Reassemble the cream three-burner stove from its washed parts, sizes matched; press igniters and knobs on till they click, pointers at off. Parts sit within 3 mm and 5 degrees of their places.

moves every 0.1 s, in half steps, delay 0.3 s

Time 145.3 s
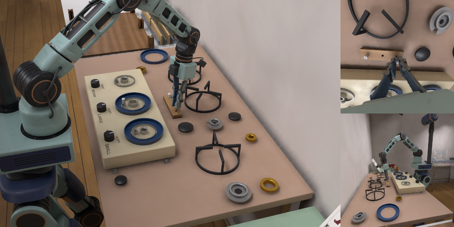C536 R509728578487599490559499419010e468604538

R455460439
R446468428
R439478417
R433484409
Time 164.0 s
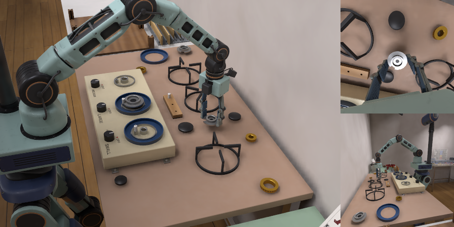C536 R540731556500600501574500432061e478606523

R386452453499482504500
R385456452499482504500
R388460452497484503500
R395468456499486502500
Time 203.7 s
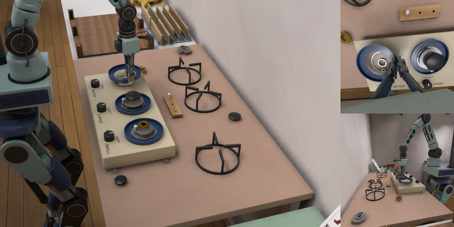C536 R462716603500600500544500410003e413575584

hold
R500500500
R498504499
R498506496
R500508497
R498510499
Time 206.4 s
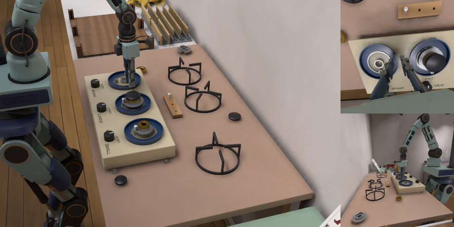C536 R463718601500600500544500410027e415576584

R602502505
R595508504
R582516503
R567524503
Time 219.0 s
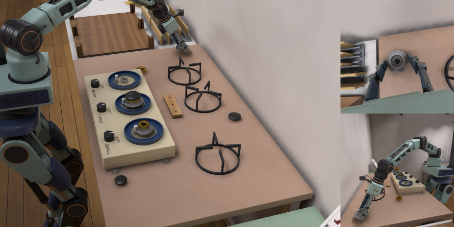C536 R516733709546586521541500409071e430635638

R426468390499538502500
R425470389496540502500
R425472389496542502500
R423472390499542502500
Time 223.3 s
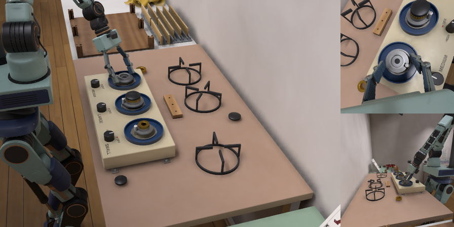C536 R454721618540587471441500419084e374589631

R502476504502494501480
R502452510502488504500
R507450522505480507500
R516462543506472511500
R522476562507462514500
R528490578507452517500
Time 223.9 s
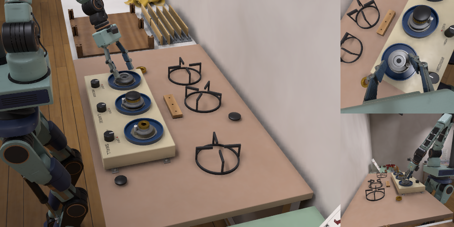C536 R454714619540588474447500415069e373585626

R531500589506442524500e578492472
R535506597505434528500e584506486
R532516597505432528500e589520499
R527526590502434528500
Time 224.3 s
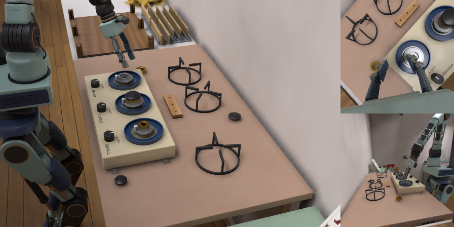C536 R459710634535593490476499403064e382578615

R525534575497442524500
R520542563496450520500
R513552549497458516500
R509560535495464514500
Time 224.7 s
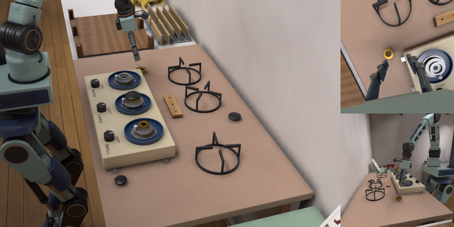C536 R466715654516599503525499403064e401582615

R506560521496472510500
R504554511499480507500
R500534503499488504500
hold
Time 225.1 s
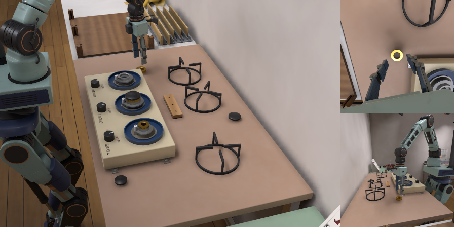C536 R469726663502600501553499415064e416594621

hold
hold
R501512496
R502522494
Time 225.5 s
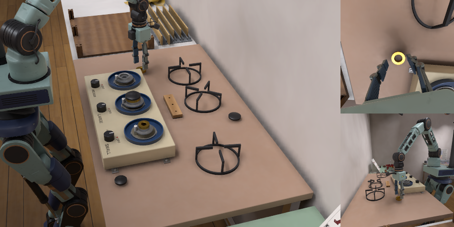C536 R469732664499600500559500419064e421600623

R501526496
R501522498
R500512500
hold
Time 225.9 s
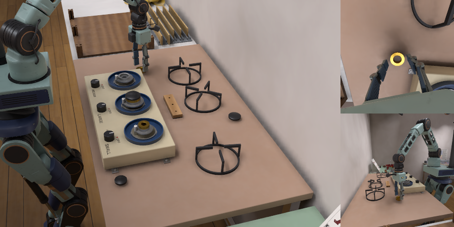C536 R469735663500600500559500419064e422601624

hold
R500500500501500498460
R500500500500500500460
R500500500500500500460
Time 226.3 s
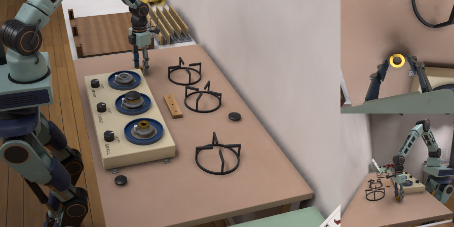C536 R469738663500600500559500419064e423603624

R500500500500500500460
R500502500500500500490
R500502500500500500490
R500502500500500500490
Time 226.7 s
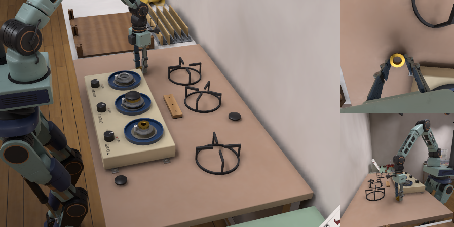C536 R469738663500600500559500419047e423602624

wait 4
R500472497
R498444496
R495426488
R493426478
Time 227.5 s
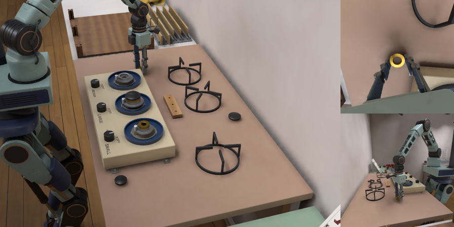C536 R469737663500600500559500419047e423602624

R491432468
R487442460
R485454450
R483462440
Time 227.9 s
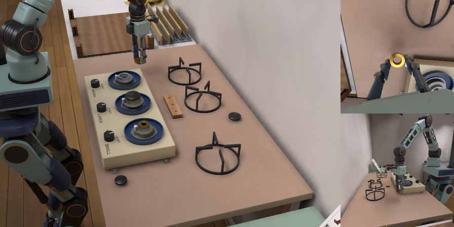C536 R468722659500600501559500419047e418593618

R480470432
R478476425
R473482407
R468486394
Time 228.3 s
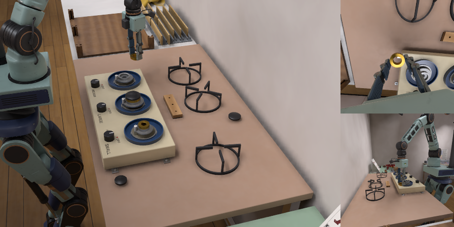C536 R465712648500600501559500419047e412584609

R468494400
R473504418
R485516447
R494522473
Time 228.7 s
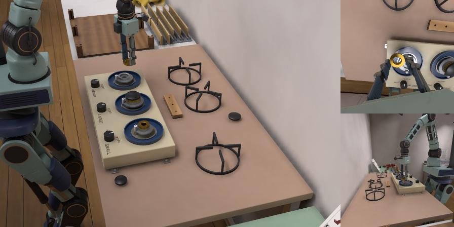C536 R458708627500600501559501419047e406575597

R496516489
hold
R500500500
hold
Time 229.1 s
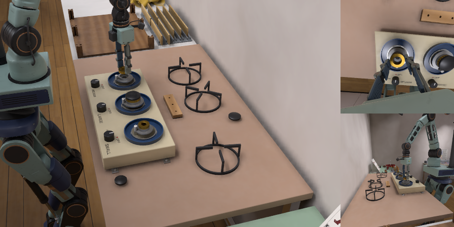C536 R455712617500600500559500419047e404573592

hold
hold
R500502500
R500506500
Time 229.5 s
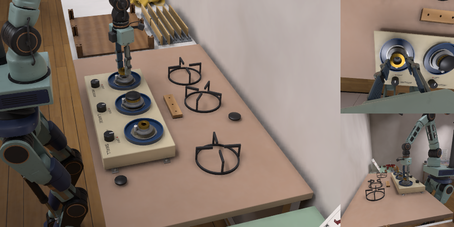C536 R455712617500600500559500419047e405574592

R498508499
R498510499
R500510500
R502510501
R500510500
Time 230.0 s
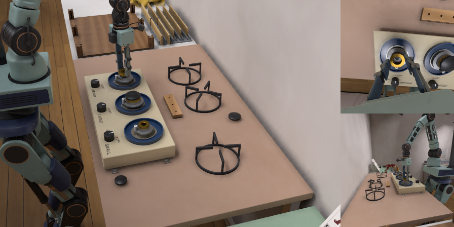C536 R455713617500600500559500419047e406574592

R500510500
R500508500
hold
R500500500
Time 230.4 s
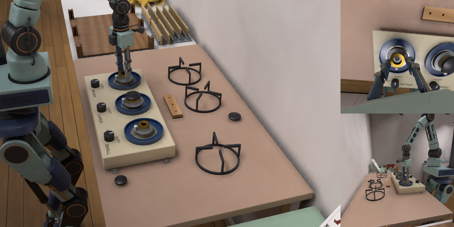C536 R455716617500600500559500419047e407575593

hold
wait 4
R500500500500500500513
hold
hold
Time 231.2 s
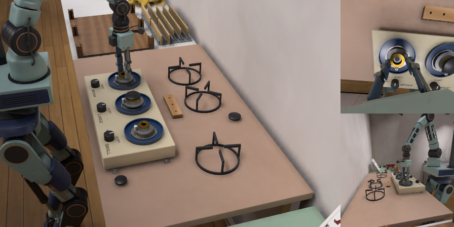C536 R455716617500600500559500419047e408575594

hold
hold
hold
R506482500500502500462
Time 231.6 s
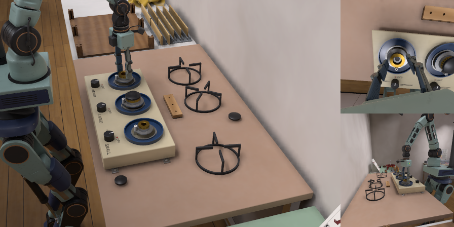C536 R455716617500600500559500419060e408575594

R515466498500506500500
R543466490499514502500
R574480485497522503500
R604490482497534503500
R621496481499546504500
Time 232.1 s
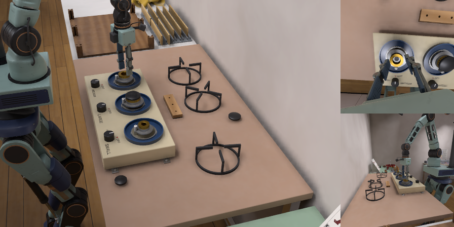C536 R458712616500600500556500417045e406574592

R628500479499552504500
R628506479499554504500
R626508478499556504500
R626510478500556503500
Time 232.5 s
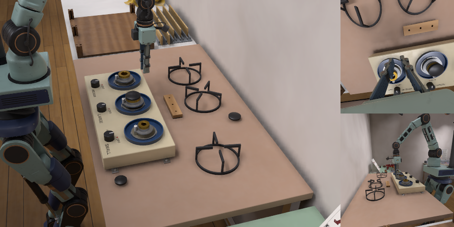C536 R481709612496600499531500405022e417580595

R623514481500550503500
R618518481502546501500
R600524484502536501500
R577528488503526500500
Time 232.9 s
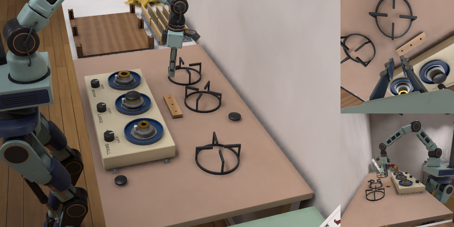C536 R508711608492600500489499401022e436595598

R549534493501518498500
R527534497500510497500
R510520501500504497500
R503506500
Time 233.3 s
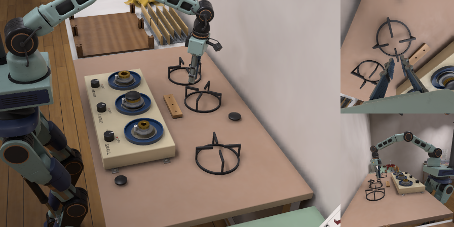C536 R528717604489599503465499406022e451616595

hold
hold
R501512498
R502524494500498500500
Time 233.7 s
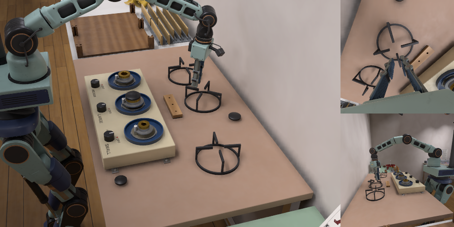C536 R530721604490599503462499408022e454621595

R501530493
R500524497
R500514500
hold
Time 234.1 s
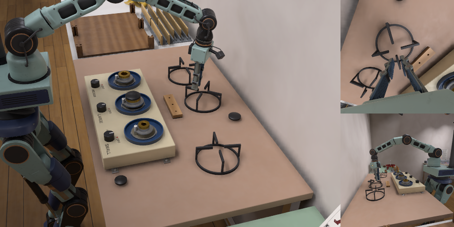C536 R530724603490599503463499407022e455622595

R500500500
R500500500500500500477
hold
R500500500
hold
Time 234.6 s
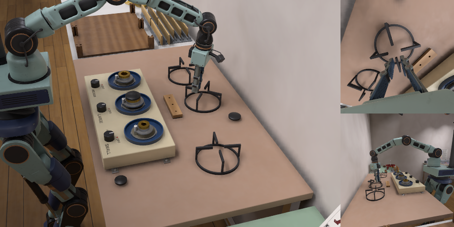C536 R530727603490599503463500407022e456624594

hold
hold
hold
hold
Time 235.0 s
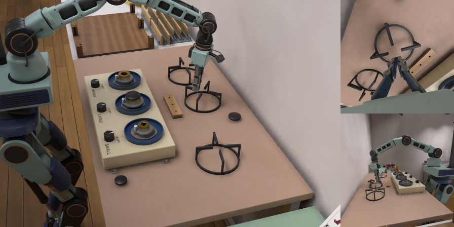C536 R530727603490599503463500407006e456624594

R494472498
R486444495
R471428491501502498500
R452428482500504500500
R430428473500504500500e439404502
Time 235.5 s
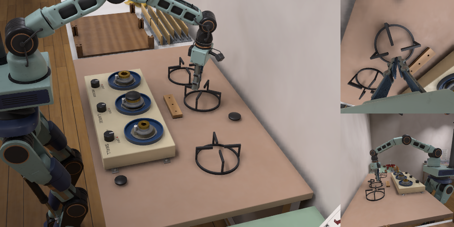C536 R530724603490599504463500407006e455623594

R411428467500504500500
R397432463499506502500
R391438460499506502500
R388444458499504502500
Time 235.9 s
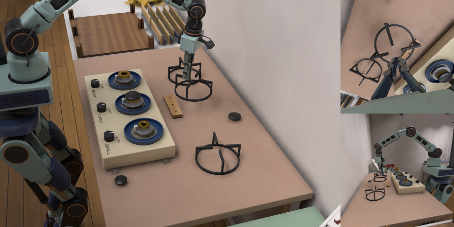C536 R517708598491599505460501408006e445605594

R385448458500504503500
R385456458499506504500
R391464460
R401478464499504502500
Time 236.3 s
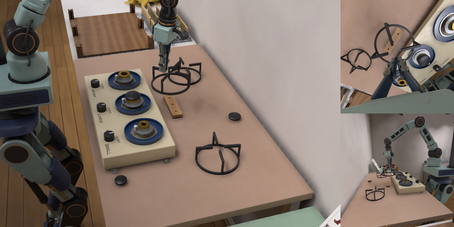C536 R494695589492600505457501410006e425584590

R419492468
R435512474499502502500
R449528479499502502500
R468546488499502502500
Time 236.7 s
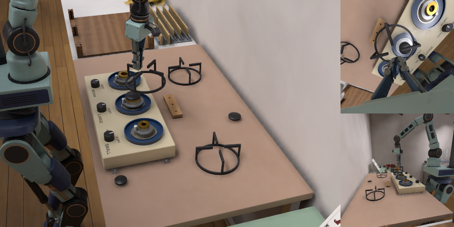C536 R471689581492600505453501412006e405571581

R484558494
R496558499
R498546499
R498524499
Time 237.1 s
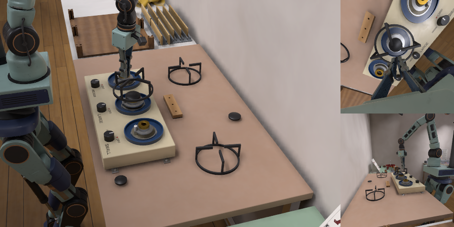C536 R461697577491599505452500412006e400569578

R500506500
hold
hold
R500500500
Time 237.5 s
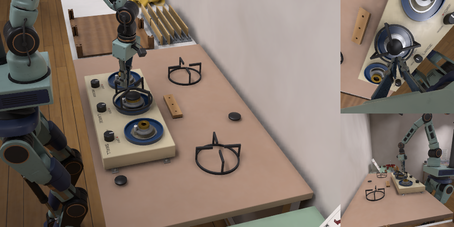C536 R461706577491599505452500412006e407572581

R501506498500502500500
R501508498
R503508500
R500508500
R500510500
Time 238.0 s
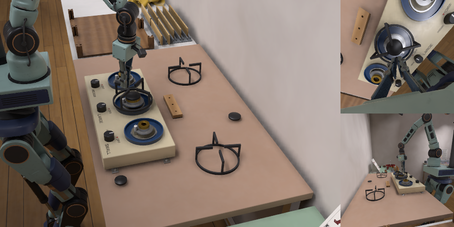C536 R461707577490599505452500413006e407572581

R500510500
R501508498
R501508498
R500508500
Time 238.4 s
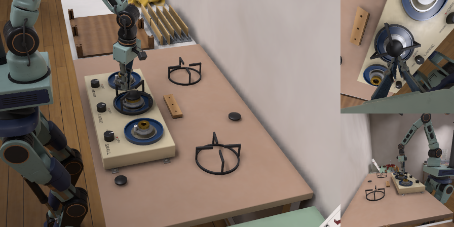C536 R461709577491599505452500413006e409573582

R499506502
hold
R500500500
hold
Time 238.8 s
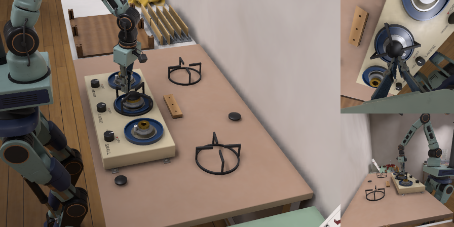C536 R461711577491599505451500413006e411574582

hold
R500500500500500500512
hold
hold
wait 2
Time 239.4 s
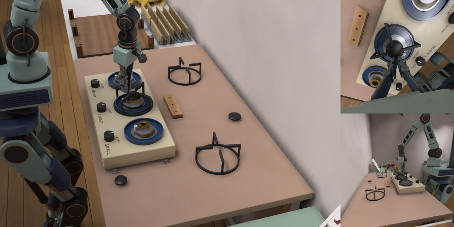C536 R461711577491599505451500413010e411574582

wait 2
R498474496500500500537
R499450489500502500500
R500452463500504497500
R503470433498506499500
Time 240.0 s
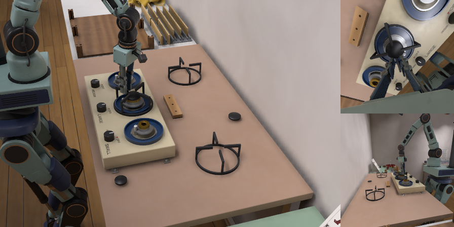C536 R461711577490599505452500413018e411574582

R502486401498510499500
R503496378498514499500
R503504367497516497500
R504510365497516497500
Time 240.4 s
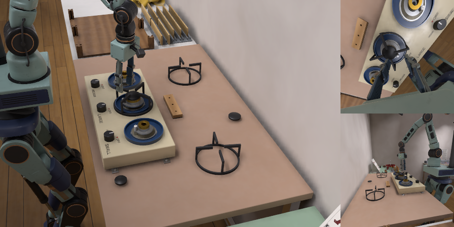C536 R461702566492600505448500414055e405571578

R503512367495518496500
R504514365495518496500e549524466
R503518367495518496500
R503524367495518496500
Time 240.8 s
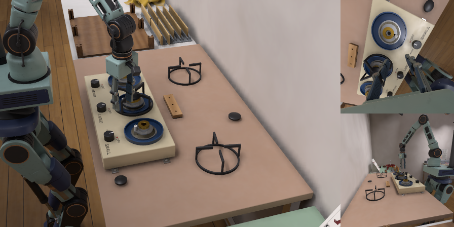C536 R462703537495600505438500421055e410573571

R505532379495516496500
R503538396494514498500
R504548410494514498500
R504558423495512496500
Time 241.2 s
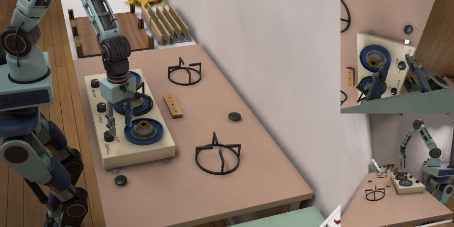C536 R463708508497600503428501430055e422579561

R502568440495510496500
R504574459497508497500
R504566480497506497500
R502554491
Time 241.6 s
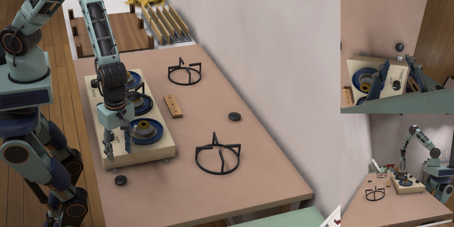C536 R463719489499600501422500438055e432589548

R501528498
R502508501
R500500503
hold
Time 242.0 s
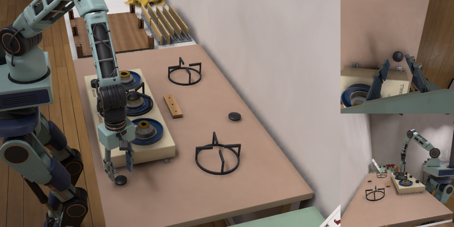C536 R463732485500600500420500440055e437598540

R500502500
R500510497
R497520495
R498524496
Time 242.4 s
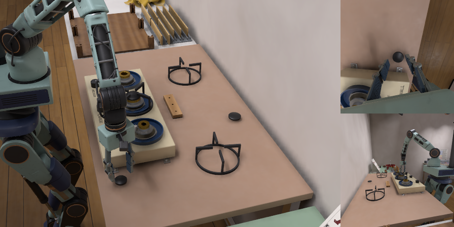C536 R463733485500600500420500440055e438598540

R501520498
R500512500
hold
hold
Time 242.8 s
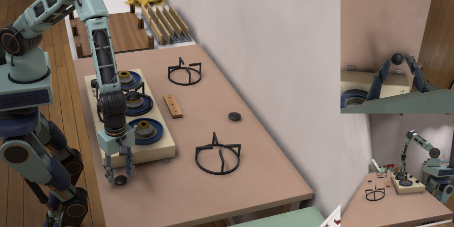C536 R463737484500600500420500441055e439600538

R500500500500502500460
R500500500500502500460
R500500500500500500460
R500500500500500500460
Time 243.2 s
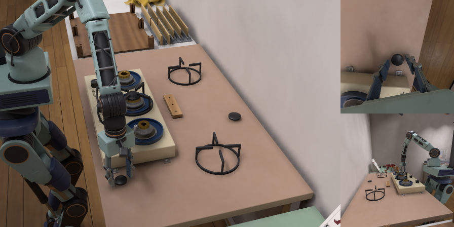C536 R463738484500600500420500441055e439601537

R500500500500500500490
R500500500500500500490
R500500500500500500490
hold
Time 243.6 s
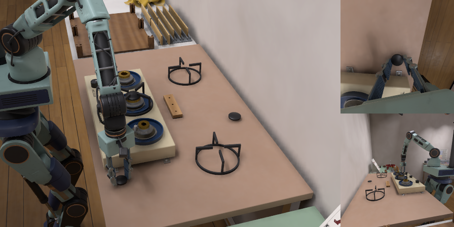C536 R463738484500600500419500441039e439601537

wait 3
R502470501500494500500
R502440504500488500500
R502428513500486500500
R507432519500482500500
R510438528500480503500
R514442539500478503500
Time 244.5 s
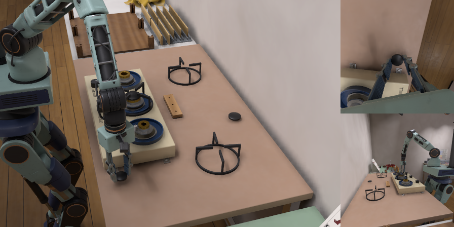C536 R463731484501600500422500438039e437597540

R519450551500474500500
R522456562500472500500e479470545
R526464571502470501500e480476547
R529472579502468501500e481478542
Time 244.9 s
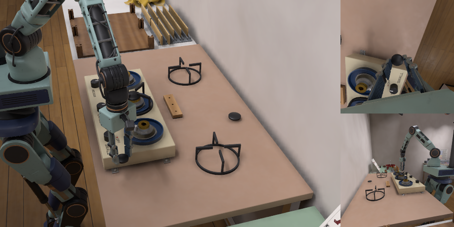C536 R465717490500600500432500427039e431589547

R536476595500464500500
R539480607500462500500
R535492600502468501500
R531500580502476501500
